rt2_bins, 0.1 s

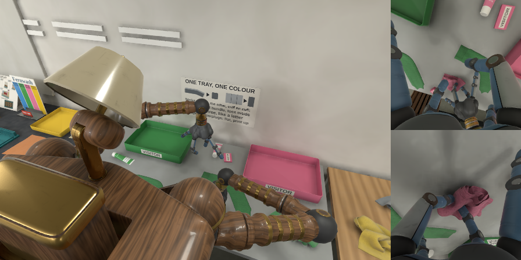R 507 -162 826, 7 30 -95, 23 92 31, 19, tips 0 -18 179, 144 0 159, 0 21 180, -144 0 159. L 708 -45 1029, 0 0 -100, 94 -34 0, 62, tips 0 41 179, 146 0 158, 0 -41 179, -145 0 158. Base. Camera -244 -368 1908, 75 28 -60, 35 -94 -1

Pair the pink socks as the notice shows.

0 129 129 128 128 128 128 245 128 129 128 128 128 128 128 126 128 128 128 128 128 128 128 128 128 128 174 128 128 128 128 128 128 128 128 128 128 128 128 128 128 128
